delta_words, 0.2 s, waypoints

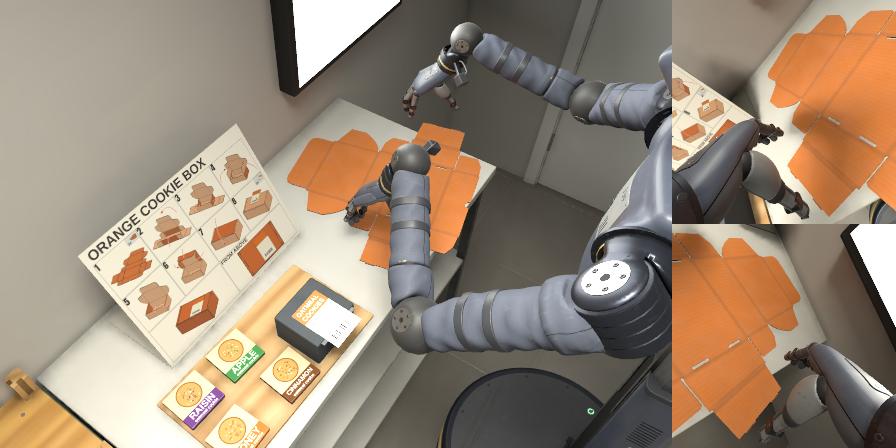R 233 1019 1205, 25 96 8, -97 24 9, 96, tips 15 -12 123, 21 106 124, 4 106 125, -13 107 122, -28 104 102. L 81 1019 831, 12 97 -23, 76 -24 -60, 96, tips 15 12 123, 21 -106 124, 4 -106 125, -13 -107 122, -28 -104 102. Base. Camera 1962, -1 78 63, 100 2 0

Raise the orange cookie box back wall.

R down 24 tipaway 0t500500500 L down 24 cw 1 B500500500
